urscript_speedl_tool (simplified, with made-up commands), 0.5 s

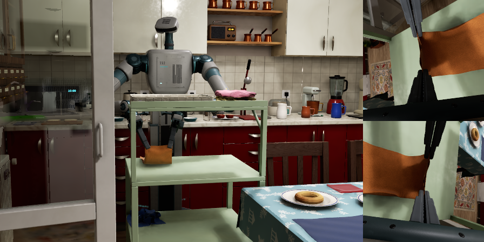R -178 395 2129, 45 79 -41, 17 -53 -83, 2. L -61 396 2153, -21 81 -55, -17 53 83, 2. Base. Camera 1301, 0 12 99, 100 -1 0

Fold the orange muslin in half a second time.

right: speedl(in_tool([0.016, -0.098, -0.045, -0.18, 0.00, -0.07]), a=5)
right: rq_move(255)
left: speedl(in_tool([0.016, 0.098, -0.046, 0.18, -0.01, 0.07]), a=5)
left: rq_move(255)
set_base([0.000, 0.000, 0.000])
